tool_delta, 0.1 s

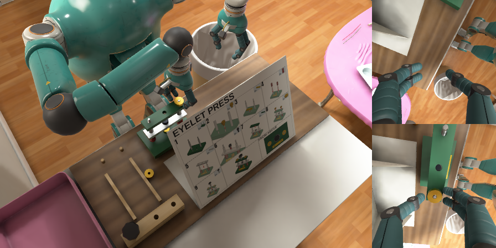R -17 729 511, 0 100 1, -74 0 67, 35, tips 0 -27 145, 12 25 147, -12 25 146. L 137 686 680, 0 100 0, -85 0 52, 46, tips 0 32 145, 12 -31 146, -12 -31 146. Base. Camera 900, 0 86 51, 100 -1 0

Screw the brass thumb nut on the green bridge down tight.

R500500501500500443499t500499500i500500500m500500500 L500500500500500500501t500499500i500500500m500500500 B500500500
